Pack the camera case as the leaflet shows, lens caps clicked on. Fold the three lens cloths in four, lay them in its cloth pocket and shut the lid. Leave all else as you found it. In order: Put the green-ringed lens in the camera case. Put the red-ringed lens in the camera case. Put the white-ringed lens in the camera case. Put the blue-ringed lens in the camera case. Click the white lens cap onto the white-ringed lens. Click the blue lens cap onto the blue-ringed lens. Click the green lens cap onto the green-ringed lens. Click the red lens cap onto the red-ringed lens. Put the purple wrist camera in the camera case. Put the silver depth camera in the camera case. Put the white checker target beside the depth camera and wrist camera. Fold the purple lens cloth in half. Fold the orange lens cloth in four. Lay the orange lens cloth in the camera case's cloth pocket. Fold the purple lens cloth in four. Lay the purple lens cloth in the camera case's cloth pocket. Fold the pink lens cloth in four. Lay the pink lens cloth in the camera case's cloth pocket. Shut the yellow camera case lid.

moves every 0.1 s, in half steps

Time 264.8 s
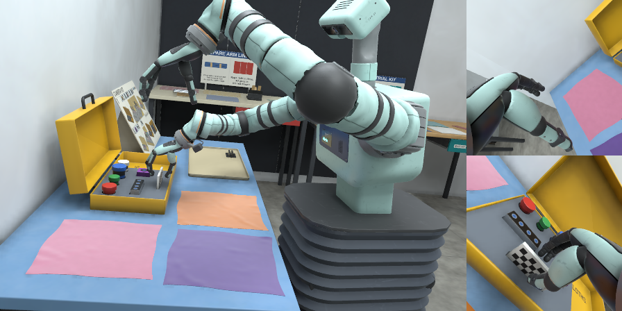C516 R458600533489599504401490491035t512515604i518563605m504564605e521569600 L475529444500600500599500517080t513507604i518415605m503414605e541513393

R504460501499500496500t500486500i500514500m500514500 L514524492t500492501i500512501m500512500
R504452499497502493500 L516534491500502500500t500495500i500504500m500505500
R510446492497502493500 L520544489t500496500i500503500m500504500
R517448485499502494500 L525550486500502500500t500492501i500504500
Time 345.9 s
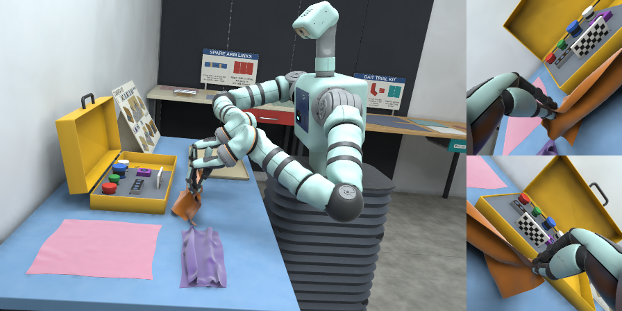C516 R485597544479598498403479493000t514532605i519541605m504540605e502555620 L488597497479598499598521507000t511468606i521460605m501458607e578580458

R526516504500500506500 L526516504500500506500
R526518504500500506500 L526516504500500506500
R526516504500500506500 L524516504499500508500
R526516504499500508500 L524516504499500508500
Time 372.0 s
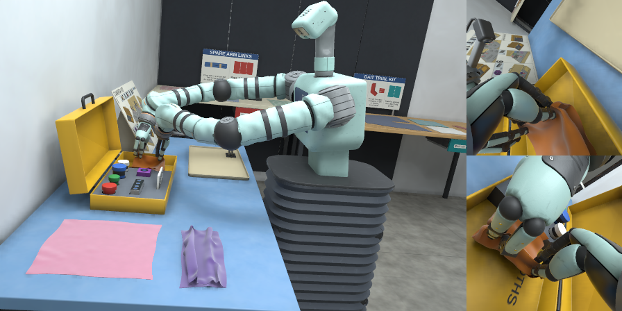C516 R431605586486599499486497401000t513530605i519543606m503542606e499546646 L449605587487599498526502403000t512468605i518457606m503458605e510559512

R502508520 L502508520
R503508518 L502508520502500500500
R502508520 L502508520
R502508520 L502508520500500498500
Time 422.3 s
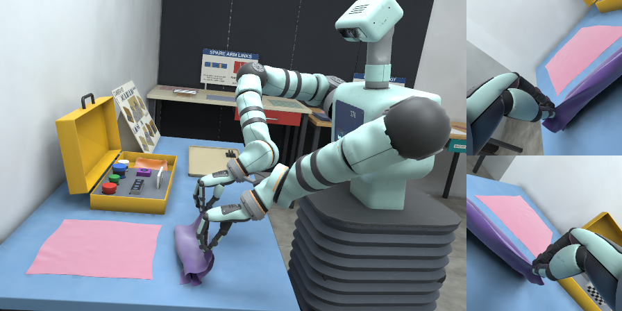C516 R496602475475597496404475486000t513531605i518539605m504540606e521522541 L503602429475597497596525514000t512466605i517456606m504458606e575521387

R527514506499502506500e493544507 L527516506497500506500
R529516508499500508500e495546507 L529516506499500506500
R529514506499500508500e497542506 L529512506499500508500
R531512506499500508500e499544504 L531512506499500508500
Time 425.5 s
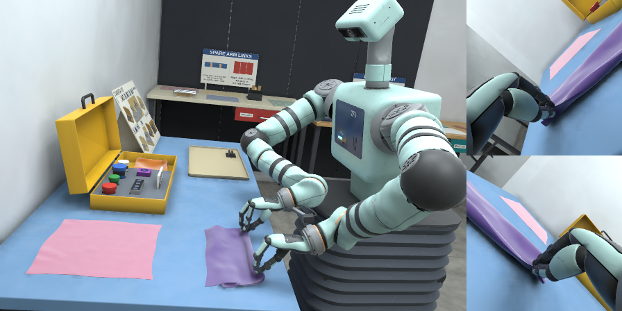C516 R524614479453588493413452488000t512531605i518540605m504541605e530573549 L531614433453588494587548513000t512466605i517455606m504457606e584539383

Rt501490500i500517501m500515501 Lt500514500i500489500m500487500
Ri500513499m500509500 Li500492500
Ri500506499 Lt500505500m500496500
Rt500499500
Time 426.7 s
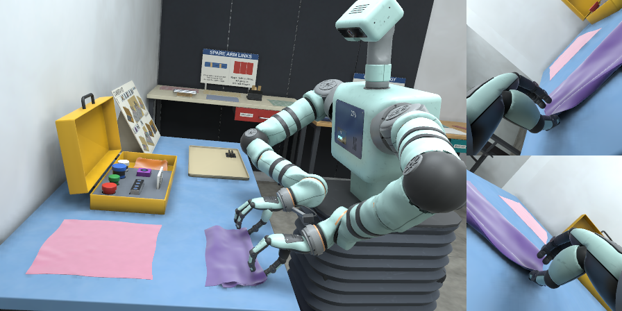C516 R524614479453588493413452488022t512522605i518557605m503557605e530573549 L531614433453588494587547513022t513478604i518444605m504443605e585539382

Le533518493
L502496502e535522495
Le535524497
Le537524497
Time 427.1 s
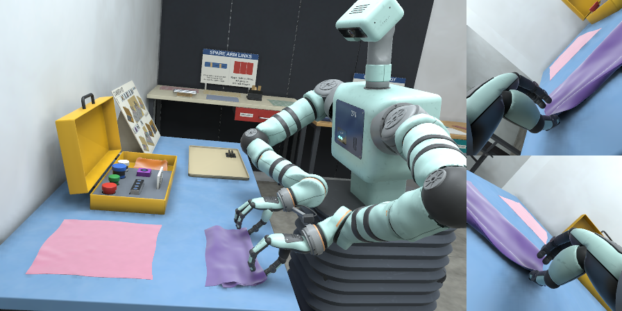C516 R524614479453588493413452488022t512522605i518557605m503557605e530573549 L531614433453588493587547513022t513478604i518444605m504443605e593544381

R504496503500498500500 L504496503500502502500
R507494505502494500500e495498507 L508494501500506500500e517494496
R509492507502490498500e492498515 L510490499498512498500
R511488510501484496500e489494521 L514488500498516498500
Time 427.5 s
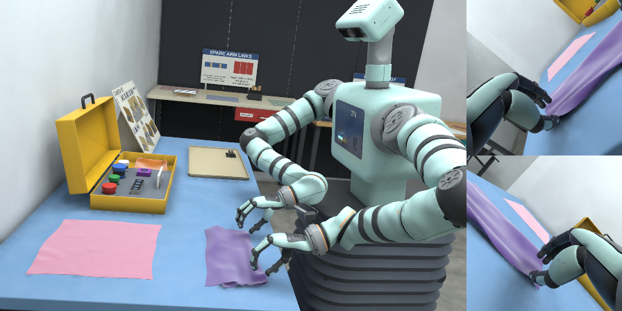C516 R526613480454588491413453482022t512522605i518557605m503557605e529573551 L533613432454588496588547507022t513478604i518444605m504443605e597543380

R509484511503478494500e478478525 L510486497499522494500
R503484510505472493500e468458526 L505482495497528492500
R497484508507468491500e464446529 L501482494497532490500
R495482507508466489500e465436531 L497482494497534490500
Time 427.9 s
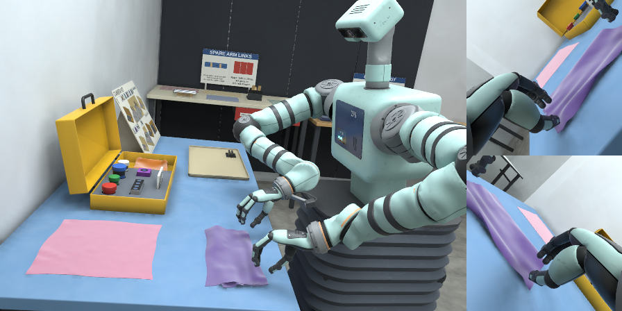C516 R526610482462591485417460461022t512522605i518557605m503557605e523565557 L533610431460591504590540486022t513478604i518444605m504443605e601532379

R495480507508466489500e466426530 L495480493495534489500
R495480509507466491500e470420526 L497480494496534487500
R495482509508466489500e476422525 L497482495498534488500
R495482507508468489500e480426529 L495480495497534490500
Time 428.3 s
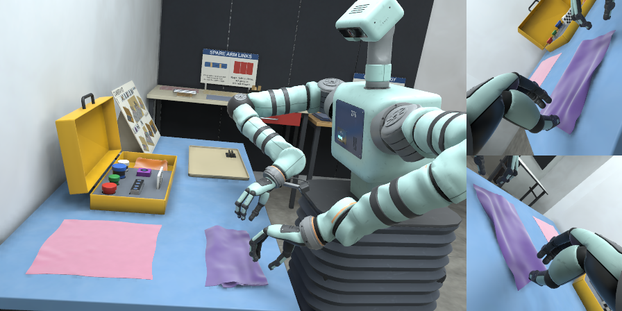C516 R525607483473595483428469438022t512522605i518557605m503557605e517548564 L532607430469595510586532461022t513478604i518444605m504443605e605522380

R493482507506468489500e486432530 L497480495495534489500
R493480507506466489500 L497480495496534487500
R495482507507468491500 L497484495498530488500e504502499
R495484507505474493500 L499488496497524490500e508518497
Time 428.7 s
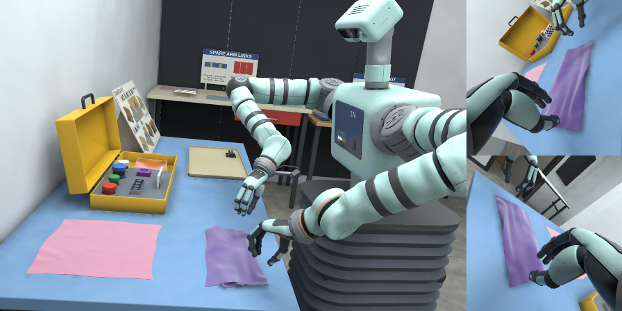C516 R524604484483597482442476423022t512522605i518557605m503557605e514535570 L532604428480597512578524442022t513478604i518444605m504443605e606519381

R495486505503480492500 L499488496499520494500e511520495
R497488504503486494500 L501488496499516496500
R501494504503490496500 L500490502498510498500
hold
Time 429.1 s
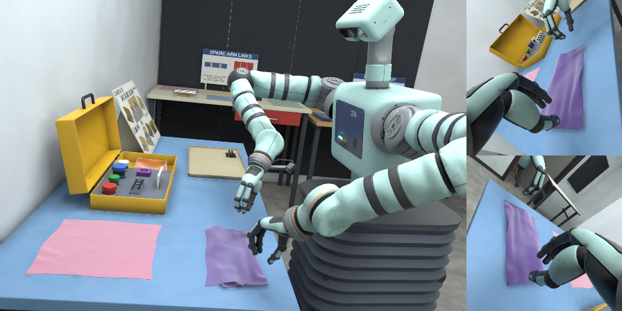C516 R524602484489598483451480415022t512522605i518557605m503557605e514529573 L532602428485598513571520433022t513478604i518444605m504443605e607522380

hold
hold
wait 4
R502498500
hold
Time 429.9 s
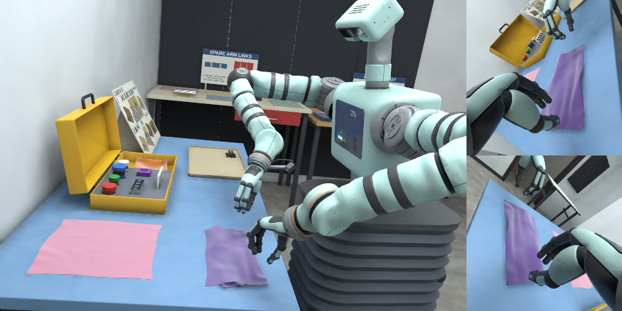C516 R523602484490598483451480415022t512522605i518557605m503557605e514529573 L531602428485598513571520433022t513478604i518444605m504443605e607522380

R502498502
hold
hold
Re500528514
Re502562531
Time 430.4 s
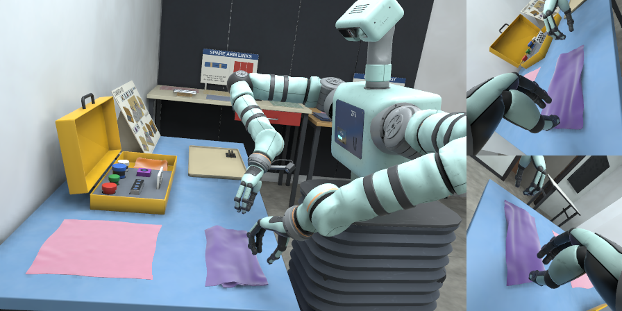C516 R523602484490598483451480415022t512522605i518557605m503557605e514531574 L531602428485598513571520433022t513478604i518444605m504443605e607522380

R502498502e505578535
Re511584534
Re518588531
R500498500500498500500t500495500i500505500m500505500e518570519 L502498502500502500500t500505500i500494500m500495500
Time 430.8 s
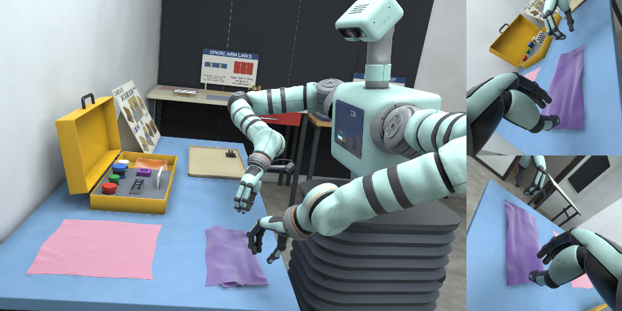C516 R523602484490598483451481415022t512522605i518557605m503557605e517549581 L531602428485598513571520433022t513478604i518444605m504443605e607522380

R497498494502494500500t500493500i500507500m500507500e508528503 L501498506498506500500t500507500i500493500m500493500
R492498485502490500500e497494490 L500498514496512497500i500494500
R487500478504484499500 L499498520496516497500
R482500473506478499500 L498498528494520497500
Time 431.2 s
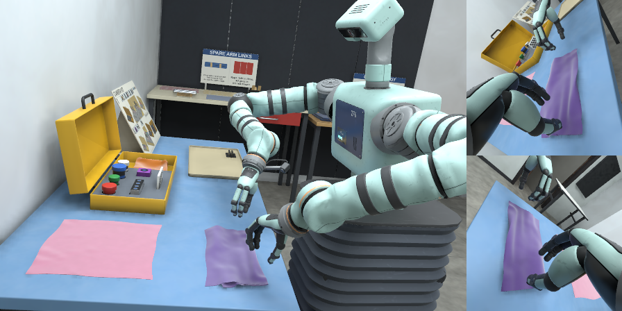C516 R521603480492599486460484410035t512516605i518564605m503564605e517550580 L531603431488599512564517425035t512485604i518437605m504436605e605524380

R478498467506474499500 L497498536492526497500
R475498462508470499500 L497498538493528495500
R473498460508468497500 L497498538493528495500
R475498460508470497500 L496498540492530497500
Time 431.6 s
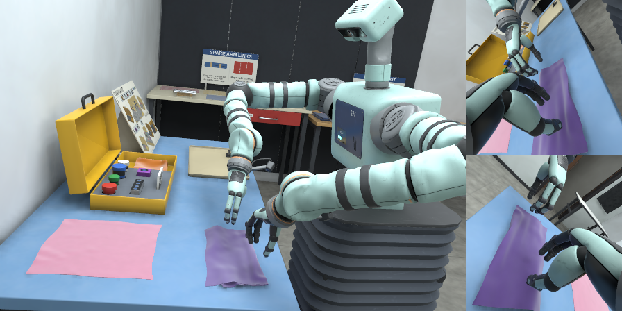C516 R515604472497600491481491402036t512515605i518564605m503564605e515540570 L530603439493599508547510412036t512485604i518437605m504436605e599530380

R475498460508470499500 L496498540492530497500
R471496460508470499500 L496500540493528495500
R471496460508470499500 L496500540493528495500
R479502463506472499500 L496504540493528495500
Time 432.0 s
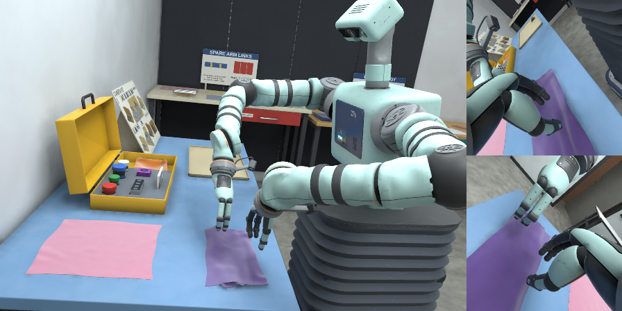C516 R509604463499600497501497400036t512515605i518564605m503564605e516535556 L529604446498600504529504404036t512485604i518437605m504436605e590536381

R486512468506474499500 L495510536492526497500
R496520471504480501500 L496518532494518497500
R503530476 L496528528
R506534483 L495534522500502500500
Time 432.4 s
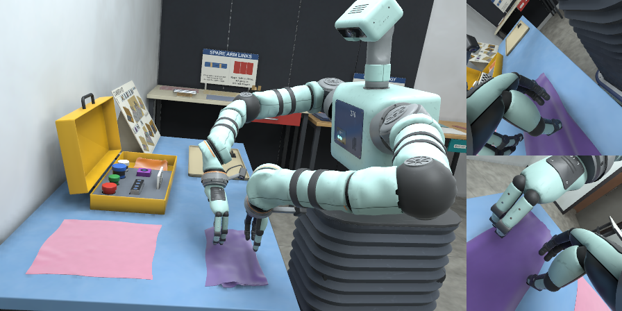C516 R507609456500600500515500401036t512515605i518564605m503564605e520545547 L528609453500600500516500401036t512485604i518437605m504436605e581543384

R510532487 L494532517
R509526491500500500500 L494526513
R507520495 L496520512
R505510497 L499512508
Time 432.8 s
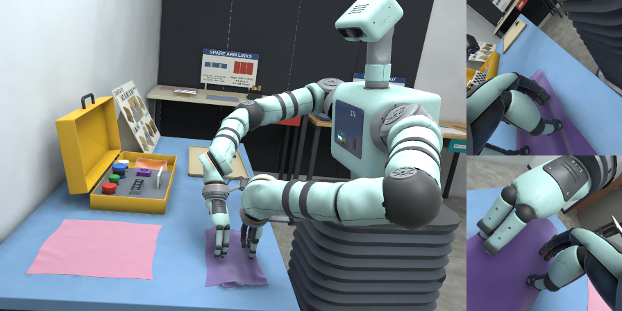C516 R508616454501600501516500401036t512515605i518564605m503564605e523550543 L526615456500600500515500401036t512485604i518437605m504436605e578548386

hold
R504498503
hold
hold
L502498502
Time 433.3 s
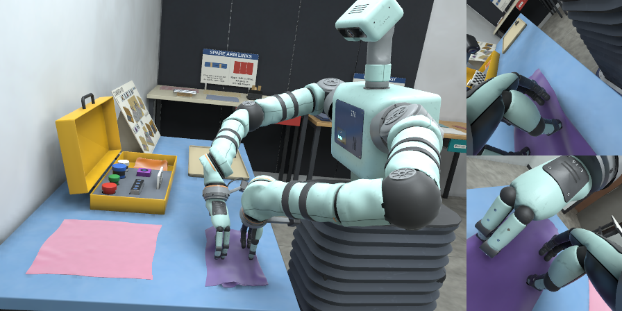C516 R508616453500600500515500401036t512515605i518564605m503564605e523551543 L526616456500600500515500401036t512485604i518437605m504436605e578548386

R502500502 L502500502
L502502502
R502500502 L502502502
R502502502 L502500502
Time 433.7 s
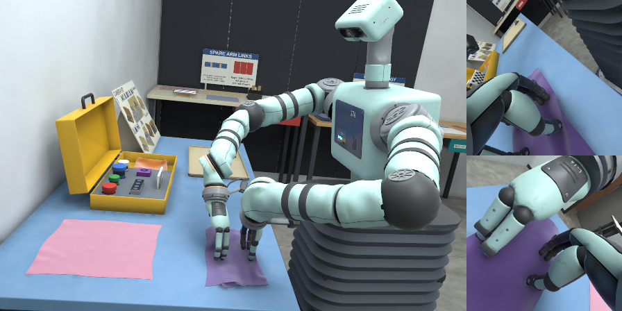C516 R508617453500600500515500401036t512515605i518564605m503564605e523551542 L526617456500600500515500401036t512485604i518437605m504436605e578549386

R504502503 L502500502
R504502503 L502502502
R502504502 L502502502
Rt501500500
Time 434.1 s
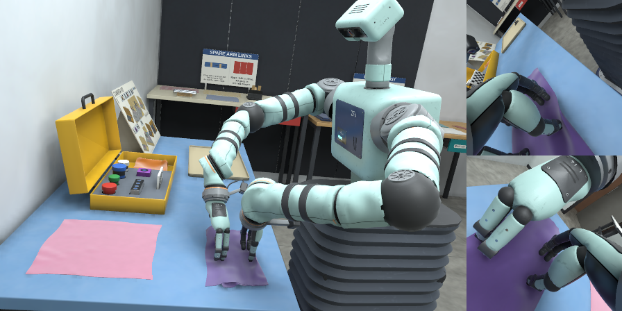C516 R508618453500600500515500401036t512515604i518564605m503563605e523552542 L526617456500600500515500401036t512485604i518437605m504436605e578549386

L502502500
Li500499500
Rm501501501
Ri499500501
Rt501505500i500496500m500496500 Lt500495500i500504500m500504500
R501502504i500495500
R501502504t500505500i500495500m500495500 Li500504500m500504500
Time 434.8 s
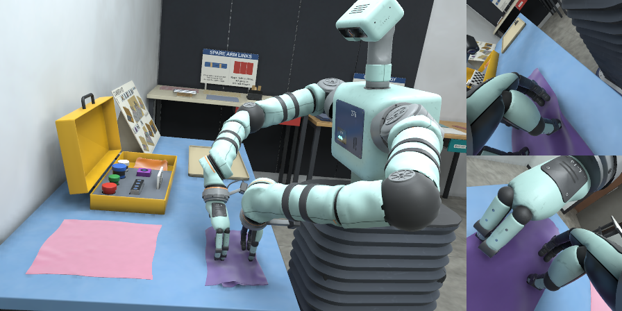C516 R508618453500600500515500401031t513517604i518561605m503561605e523552542 L527617456500600500515500401031t512483604i518439605m504439605e578549386

Rt500504500i500495500m500496500 Lt501496500i500504500m500504500
Rt500504500i500495500m500496500 Lt501496500i500504500m500504500
Rt500504500i500495500m500496500 L500500500t500496500i500504500m500504500
Rt500505500i500495500m500496500 Lt500496500i500504500m500504500
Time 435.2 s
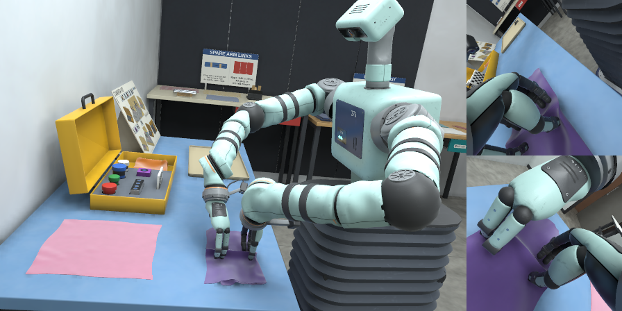C516 R508617453500600500515500401023t513521605i518556605m503556605e523552542 L527617456500600500515500401024t513480604i518444605m504443605e578549386

Rt500505500i500495500m500496501 Lt500496500i500504500m500504500
Rt500505500i500495500m500496501 L502500502t500495500i500504500m500504500
Rt500505500i500495500m500495500 Li500504500m500504500
Rt500505500i500494500m500495500 Lt500495500i500505500m500504500
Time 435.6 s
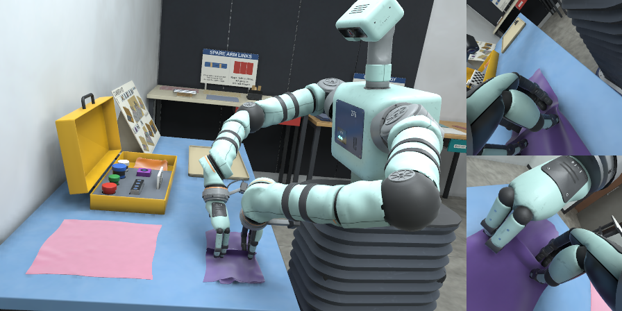C516 R508617453500600500515500401012t512525605i518550606m503550605e523552542 L526617456500600500515500401015t512476605i518448605m504448605e578549386

Rt500506500i500494500m500495500 L502502502t500495500i500505500m500504500
Rt500506500i500494500m500495500 Lt500495500i500505500m500505500
Rt500507500i500493499m500495500 Lt500494500i500505500m500505500
Ri500493498m500494500 L500502500t501494500i500505500m500505500
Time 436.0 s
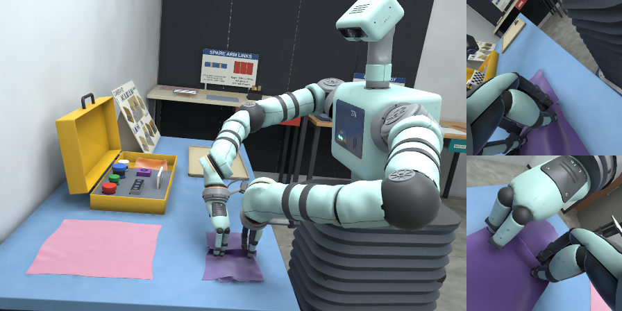C516 R508617453500600500515500401004t512529606i518545606m503545606e523552542 L527617456500600500515500401007t512472605i518453606m504453605e578549386

Rt500503499i500493498m500494500 Li500506500m500505500
Rt500504498i500497499 L500502500t501498499i500507498m500506499
Rt501512496i499495498m500498498 Lm500506499
R500502502t501519495i498492497m500497498 L502502500t501492498m500502499
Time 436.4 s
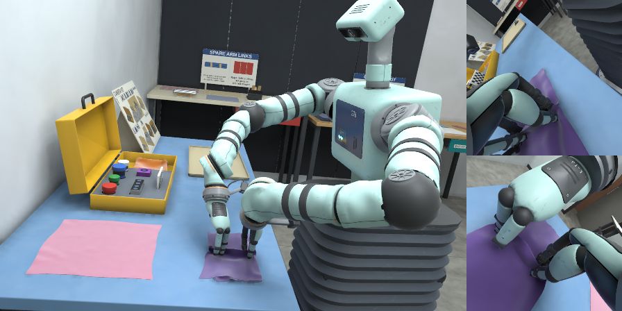C516 R509617453500600500515500401001t513528606i518541605m503541606e523552542 L526617456500600500515500401002t512473606i518460605m504457606e578549386

Rt502522493i498491496m501496497 Lt501485496i499504498m500502498
R502502502 Lt502479494i499507497m500504497
Ri499490496 Lt502479494i499508497
Rt502520493
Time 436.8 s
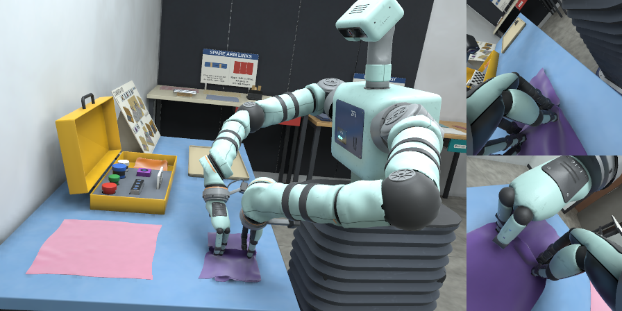C516 R508617453500600501515500401000t512530606i517542605m504542605e523552542 L526617456500600500515500401000t512471606i518460605m503457605e578549386

Lt502480493
Lt502480493m500505498
Li498510496
hold
Lm501505498
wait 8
R502498502 L502500502
R502494502 L502494502
R500486502 L502486500
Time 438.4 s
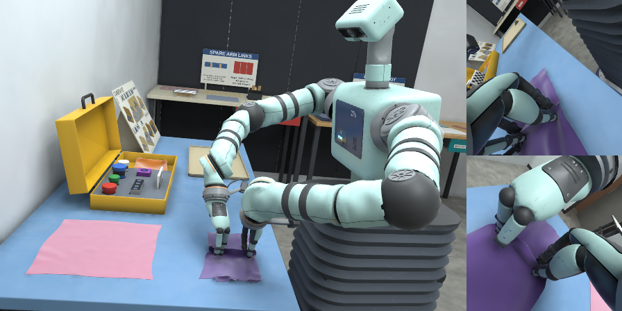C516 R508617453500600501515501401000t512530606i517542605m504542605e523551542 L526617456500600500515500401000t512471606i518459605m504457605e578549386

R502478502 L502480502
R504472503 L501472504
R501468504498500502500 L502468502
R502466502 L502468502
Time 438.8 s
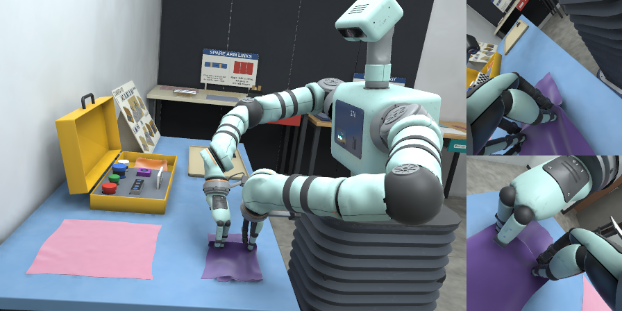C516 R508613453500600500515500401000t512530606i517542605m504542605e522548544 L526612456500600500515500401000t512471606i518459605m504457605e578546385

R502466502 L502468502
R502466502 L500468502
R502468502 L500468502
R504468503 L502468502
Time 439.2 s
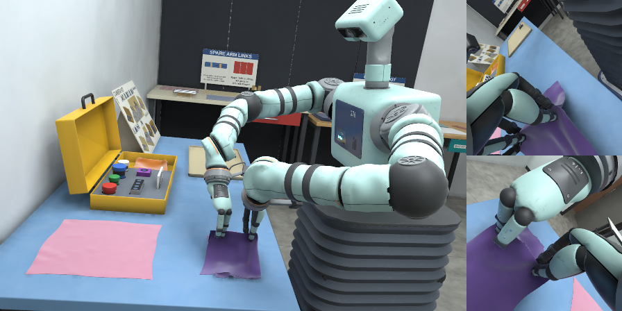C516 R508606453500600500515500401000t512530606i517542605m504542605e520544545 L526606456500600500515500401000t512471606i518459605m504457605e579542385

R504466503 L502468502
R501468504 L502468502
R501468504 L502468502
R502466502 L502466502
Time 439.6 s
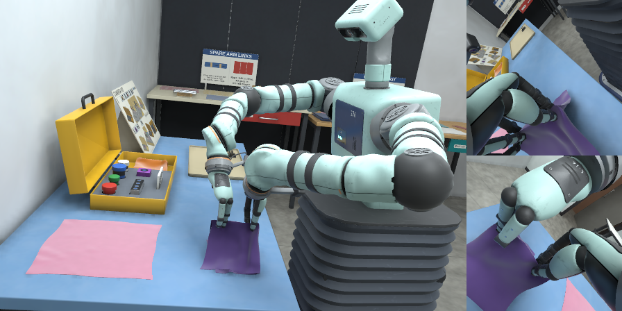C516 R508598453499600500515500401000t512530606i517542605m504542605e519540546 L526598456500600500515500401000t512471606i518459605m504457605e579539384

R502466502e498480498 L502466502
R504468503e498480498 L502468502
R502468502e500484500 L502468502
R502468502e500486500 L502468502
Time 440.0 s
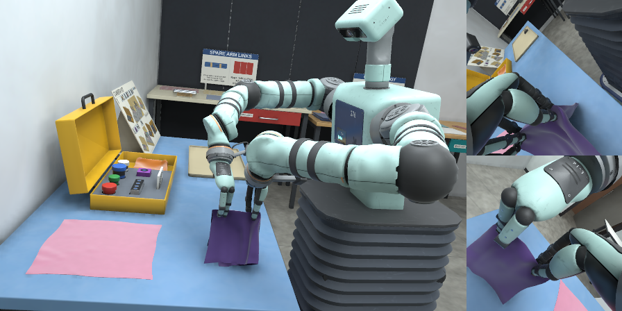C516 R508592453500600500515500401000t512530606i517542605m504542605e519535546 L526591456500600500515500401000t512471606i518459605m504457605e580536384

R504466503e500486500 L502468502
R504468503e500486500 L502468502
R502468502e500486498 L502468502
R501472504e500488498 L504472503
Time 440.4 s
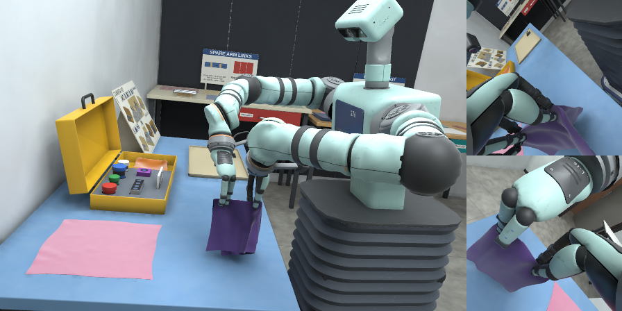C516 R508585453500600500516500401000t512530606i517542605m504542605e519531547 L526585456500600500515500401000t512471606i518459605m504457605e580533384

R501476504 L502476502
R502480502 L502482502
R502486502 L502486502
R502492502
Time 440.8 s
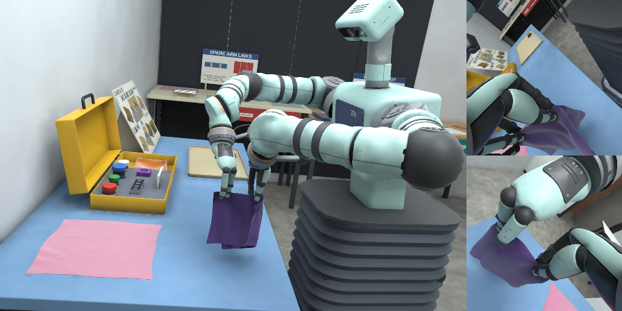C516 R508581453500600500515500401000t512530606i517542605m504542605e519528547 L526581456500600500515500401000t512471606i518459605m504457605e581531384

hold
hold
hold
hold
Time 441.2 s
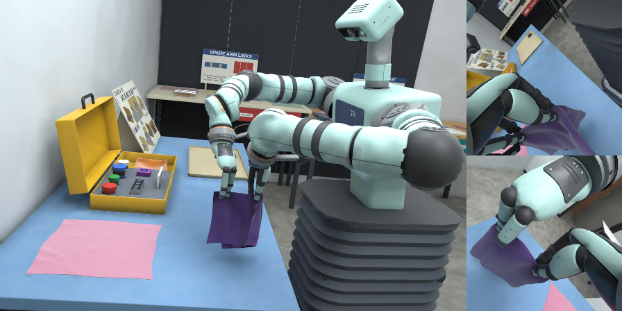C516 R508581453500600500516500401000t512530606i517542605m504542605e519528547 L526581456500600500515500401000t512471606i518459605m504457605e581531384

hold
hold
hold
hold
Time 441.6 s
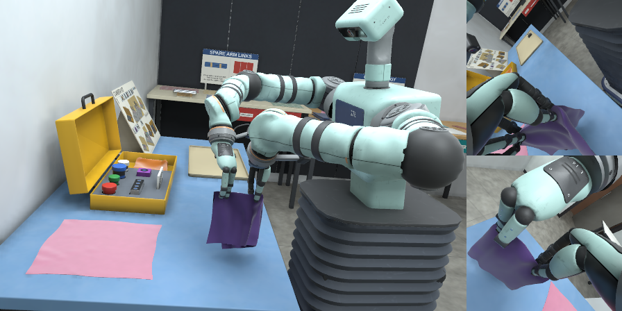C516 R508581453500600500516500401000t512530606i517542605m504542605e519528547 L526581456500600500515500401000t512471606i518459605m504457605e581531384

hold
hold
hold
hold
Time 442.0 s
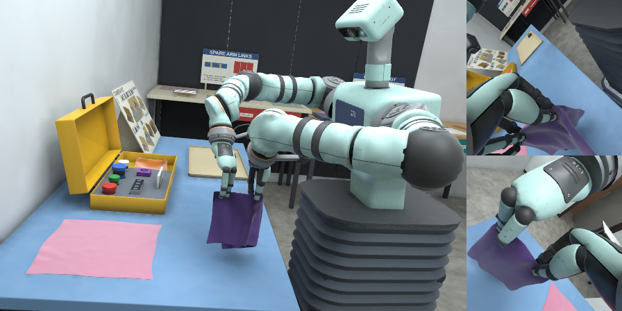C516 R508581453500600500516500401000t512530606i517542605m504542605e519528547 L526581456500600500515500401000t512471606i518459605m504457605e581531384

hold
B501495499
B503485498
B506473496
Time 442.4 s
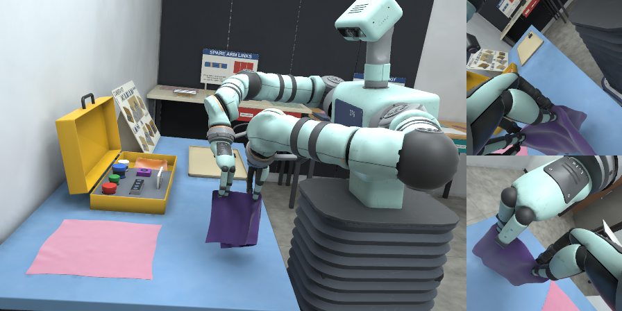C516 R507581457499600500515500401000t512530606i517542605m504542605e518528550 L525581459500600501515501401000t512471606i518459605m504457605e579531387

B509462494
B510453493
B511446492
B513442491
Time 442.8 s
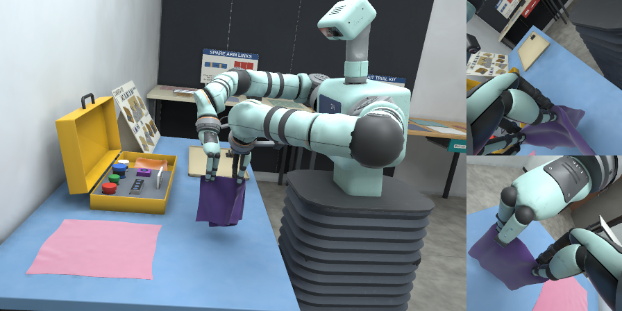C516 R497581482500600500513500401000t512530606i517542605m504542605e511528572 L516581484500600500512500401000t512471606i518459605m504457605e569531407

B513440491
B513440491
B512444491
B511450492
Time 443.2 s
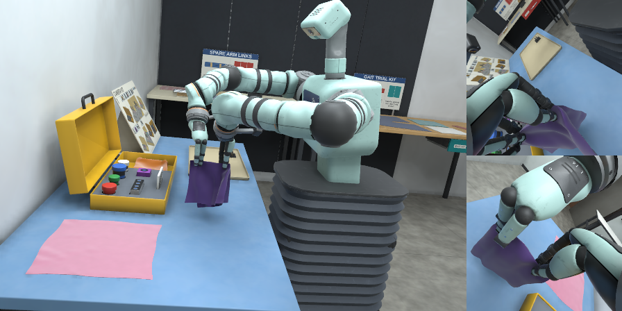C516 R488581511500600499510499401000t512530606i517542605m504542605e504528600 L506581512500600500510500400000t512471606i518459605m504457605e558531434

B509458493
B507468495
B504480497
B502492499
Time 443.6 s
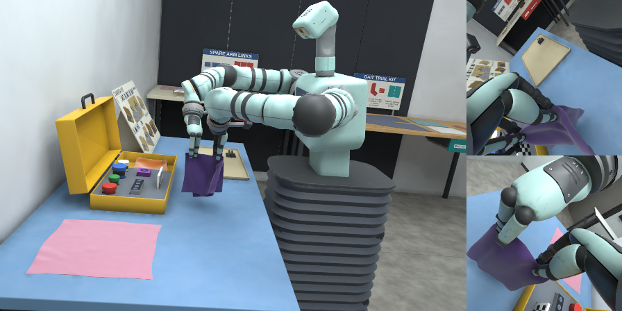C516 R484581525500600499509499400000t512530606i517542605m504542605e501528616 L502581526500600500508500400000t512471606i518459605m504457605e552531449

hold
hold
hold
hold
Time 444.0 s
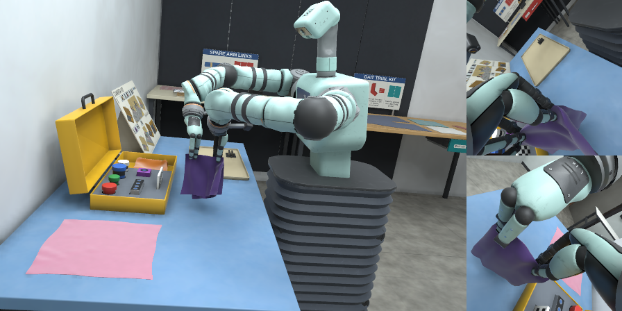C516 R484581523500600500509500400000t512530606i517542605m504542605e501528616 L502581524500600500508500400000t512471606i518459605m504457605e551531449

hold
hold
hold
hold
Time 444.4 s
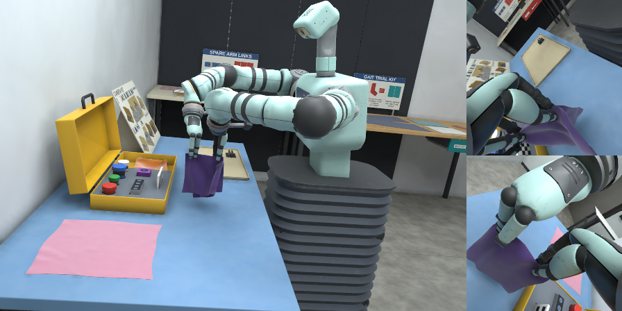C516 R484581523500600500509500400000t512530606i517542605m504542605e501528616 L502581525500600500508500400000t512471606i518459605m504457605e551531449

hold
hold
hold
hold
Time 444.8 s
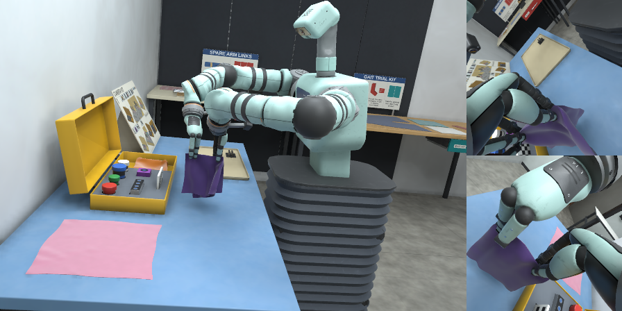C516 R484581523500600500509500400000t512530606i517542605m504542605e501528616 L502581525500600500508500400000t512471606i518459605m504457605e551531449

hold
hold
hold
hold
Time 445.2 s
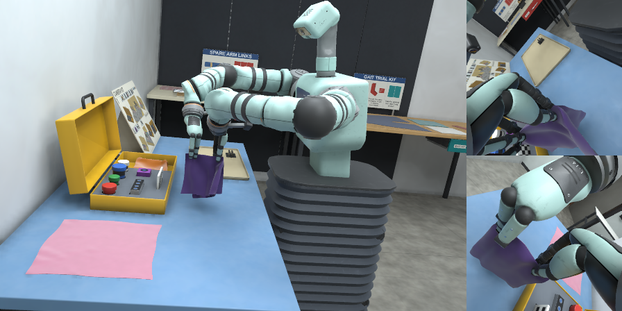C516 R484581523500600500509500400000t512530606i517542605m504542605e501528616 L502581525500600500508500400000t512471606i518459605m504457605e551531449

R498494504 L498494504
R493490508500502502500 L493490508500498502500
R489486509500504504500 L487486509500496504500
R483484511500504504500 L483484511500496504500
